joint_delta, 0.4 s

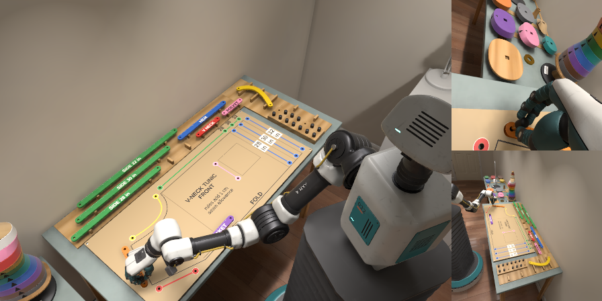R joints 33 1 68 1 -62 0, 631 -239 49, 3 0 -100, 100 0 3, 8, tips 15 36 124, 24 59 125, 7 59 125, -10 43 56, -22 41 51. Torso joints 405. Base. Camera 565 340 1248, -24 -62 -75, -93 36 0

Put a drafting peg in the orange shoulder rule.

R500501480501520500492t501509497i499494498m500497499r500500500l500500500 B500500500
